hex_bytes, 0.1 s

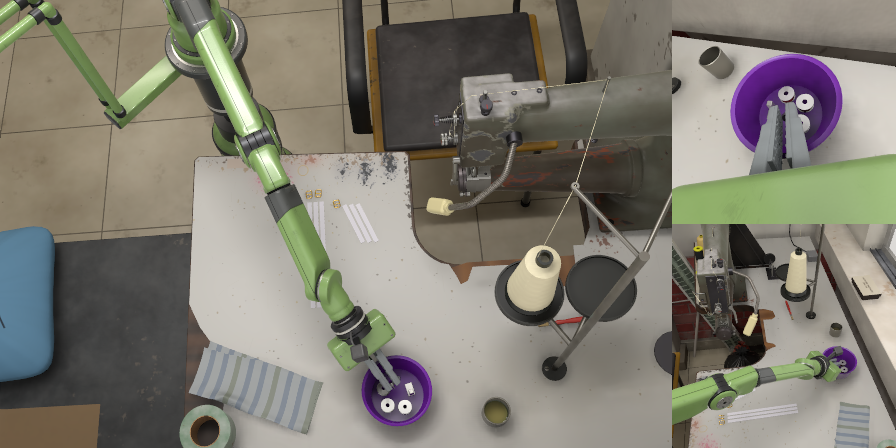R -32 1370 251, 48 59 -65, -82 3 -58, 7. Camera 1406, -9 92 39, 99 10 0

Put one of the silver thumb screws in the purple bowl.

800800800800800800FFF
